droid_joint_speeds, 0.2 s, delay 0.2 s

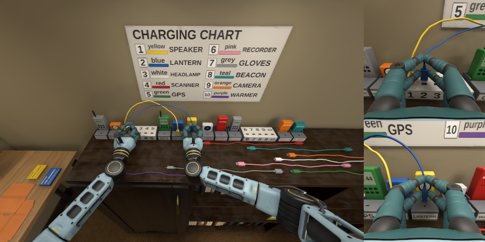R joints 39 19 -77 83 126 65 13, 617 -46 84, 100 -1 4, -1 -100 1, 0, tips 19 -5 130, 19 8 131, -19 13 131, -19 -12 130. L joints 5 29 -26 96 108 27 11, 618 245 87, 100 1 4, 1 -100 1, 0, tips 19 3 131, 19 -6 132, -19 -13 130, -19 13 130. Torso joints 871. Base. Head 0 43. Camera 137 1 576, 73 0 -68, 0 -100 0

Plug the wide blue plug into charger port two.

[0.01, -0.01, -0.03, -0.05, -0.01, 0.01, 0.04, 1.00, 0.000, 0.000, 0.000, 0.000, 0.000, 0.000, 0.000, 0.000, 0.000, 0.000, 0.000, 0.000, 0.00, 0.00, 0.00, 0.00, 0.00, 0.00, 0.00, 1.00, 0.000, 0.000, 0.000, 0.000, 0.000, 0.000, 0.000, 0.000, 0.000, 0.000, 0.000, 0.000, 0.000, 0.000, 0.000, 0.00, 0.00, 0.00]
